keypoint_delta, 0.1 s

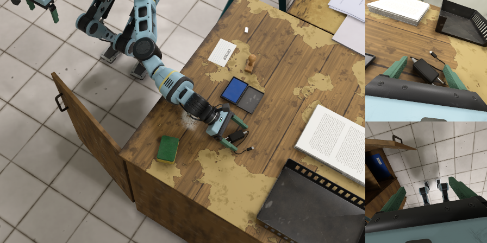R -502 1326 1144, 0 100 0, -85 0 53, 110. L 258 1450 674, 79 47 -39, -44 0 -90, 92. Camera 2216, 3 89 45, 100 -3 0

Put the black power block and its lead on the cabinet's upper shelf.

R500500499501500501501500501 L501503499517503536482501465
